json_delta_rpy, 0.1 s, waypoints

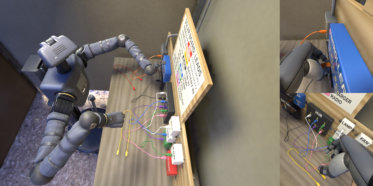R 383 -287 364, -6 25 -97, 96 26 0, 24, tips 15 20 125, 15 74 125, 7 43 74, -10 40 66, -21 39 60. L 684 216 213, 61 13 -79, 21 -98 -1, 0, tips 11 -40 122, 15 -62 126, 7 -45 63, -10 -44 55, -22 -42 51. Base. Camera 479 -619 1116, 3 56 -83, 100 1 5

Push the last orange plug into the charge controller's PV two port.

{"right": {"position": {"x": 4.1, "y": -0.6, "z": -1.6}, "rotation": {"roll": 0.2, "pitch": 0.3, "yaw": -0.3}, "thumb": {"thumb_x": 0.1, "thumb_y": -0.2, "thumb_z": -0.1}, "index": {"index_x": 0.0, "index_y": -0.1, "index_z": 0.0}, "middle": {"middle_x": 0.0, "middle_y": 0.0, "middle_z": 0.1}, "ring": {"ring_x": -0.1, "ring_y": 0.1, "ring_z": 0.3}, "little": {"little_x": 0.2, "little_y": 0.6, "little_z": -0.1}}, "left": {"position": {"x": 9.8, "y": -3.1, "z": -3.7}, "rotation": {"roll": -0.2, "pitch": -0.2, "yaw": -0.7}, "thumb": {"thumb_x": 8.3, "thumb_y": -27.7, "thumb_z": -13.9}, "index": {"index_x": 7.2, "index_y": 36.1, "index_z": -18.3}, "middle": {"middle_x": 0.0, "middle_y": 0.0, "middle_z": 0.1}, "ring": {"ring_x": -0.2, "ring_y": 0.5, "ring_z": 0.5}, "little": {"little_x": 0.7, "little_y": 0.8, "little_z": 0.4}}, "base": {"forward": 0.2, "left": 0.0, "turn_left": -0.1}}
